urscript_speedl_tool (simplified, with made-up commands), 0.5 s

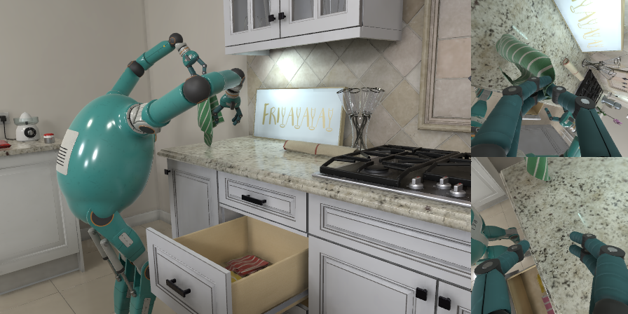R -49 159 1705, -22 80 56, 95 6 29, 63, tips 0 -41 146, 12 39 147, -12 40 147. L -160 -46 2002, 59 80 -14, 77 -60 -21, 0, tips 0 1 143, 12 -5 146, -12 -7 145. Base. Camera 1242, -1 19 98, 100 3 0

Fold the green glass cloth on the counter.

right: speedl(in_tool([0.078, 0.021, 0.045, 0.04, 0.40, -0.11]), a=5)
right: rq_move(126)
right: set_thumb([0.000, 0.000, 0.000])
right: set_index([0.000, 0.000, 0.000])
right: set_middle([0.000, 0.000, 0.000])
left: speedl(in_tool([-0.001, -0.004, -0.004, -0.02, -0.18, 0.32]), a=5)
left: rq_move(255)
left: set_thumb([0.000, 0.000, 0.000])
left: set_index([0.000, 0.000, 0.000])
left: set_middle([0.000, 0.000, 0.000])
set_base([0.000, 0.000, 0.000])
